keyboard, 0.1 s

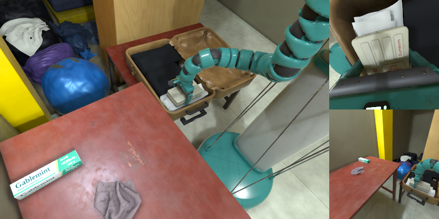R 211 904 711, 0 100 0, -54 0 84, 110. Camera 1480, 11 82 55, 99 -13 0

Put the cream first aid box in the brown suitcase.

-
